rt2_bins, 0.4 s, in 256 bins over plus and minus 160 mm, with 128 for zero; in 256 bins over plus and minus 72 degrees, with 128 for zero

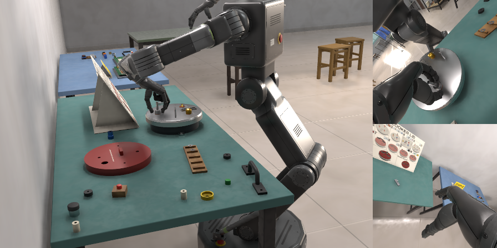R 394 -346 358, 0 0 -100, 94 34 0, 96, tips 15 -12 123, 21 106 124, 4 106 125, -13 107 122, -28 104 102. L 332 243 85, 0 1 -100, 87 49 0, 30, tips 18 -24 124, 24 -70 125, 5 -69 125, -9 -40 61, -21 -39 56. Base. Camera -566 1634 609, 45 -83 -34, -88 -46 -5

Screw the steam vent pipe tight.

0 127 129 128 128 128 128 0 128 128 128 128 128 128 128 128 128 128 128 128 128 128 128 128 128 127 127 128 135 194 128 128 128 128 133 128 129 127 128 128 128 130 128 128 129 128 128 128
